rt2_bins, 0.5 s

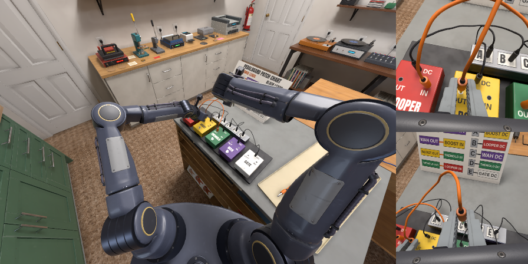R 599 -98 298, 67 -32 -67, -43 -91 1, 13. L 667 45 112, 60 -40 -70, -57 -82 -2, 13. Base. Camera 50 10 687, 64 8 -77, 12 -99 0

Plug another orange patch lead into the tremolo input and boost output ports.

0 128 128 128 128 128 128 255 126 129 108 128 128 128 255 128 128 128
